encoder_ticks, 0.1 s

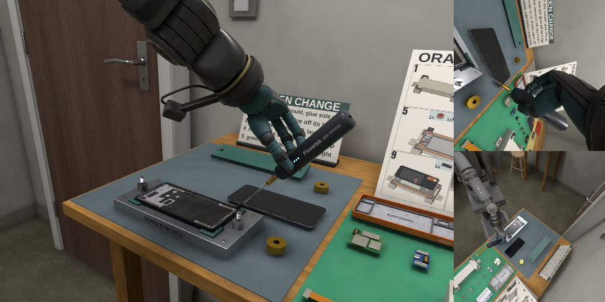R joints -1 15 10 114 -78 21 43, 553 16 128, 22 -52 -82, 92 39 0, 21, tips 12 22 104, 19 55 105, 5 55 106. Torso joints 514. Base. Camera 255 -271 286, 52 78 -34, 83 -55 2
2042,2219,2164,3343,1165,2283,2535,21,12,22,104,19,55,105,5,55,106,514,0,0,2048

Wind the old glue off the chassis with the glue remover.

2040,2215,2168,3343,1174,2289,2528,6,14,39,99,19,49,104,5,47,102,514,0,0,2048
